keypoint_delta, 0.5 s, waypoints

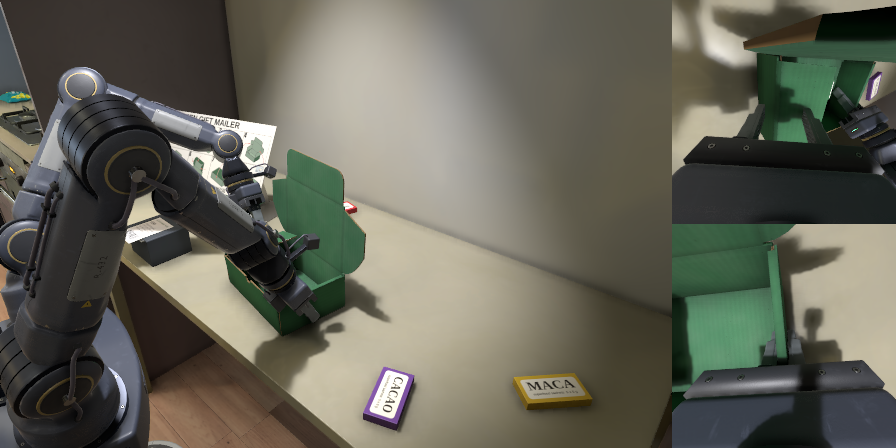R -65 577 720, 38 88 28, 59 0 -81, 10. L -191 510 911, 30 86 -42, 50 -52 -69, 54. Base. Camera 599, -1 46 89, 100 2 0

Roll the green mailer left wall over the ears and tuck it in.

R502509497508496499503495506 L499506437496549595500497596
